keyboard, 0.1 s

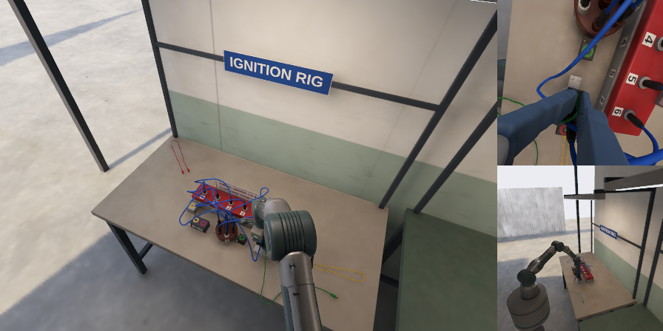R 69 1066 606, 1 99 11, 43 -10 90, 7. Base. Camera 1179, 1 71 70, 100 -2 0

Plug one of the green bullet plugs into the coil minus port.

> r1 w1 x7
